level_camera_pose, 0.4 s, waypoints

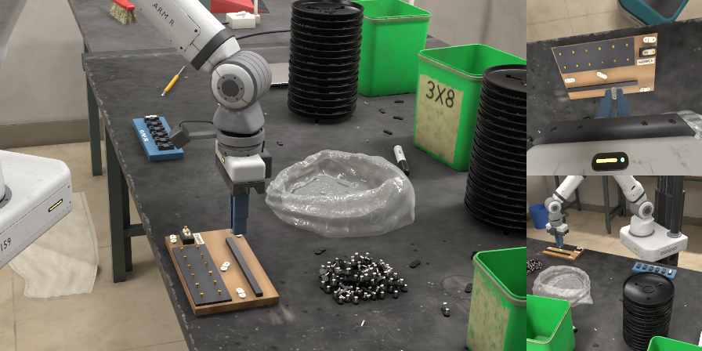R -20 552 1030, 0 100 0, -27 0 96, 8. Camera 1385, 1 42 91, 100 -3 0
R495638508500600500473500596008

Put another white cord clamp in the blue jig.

R482634543500600500472500596000
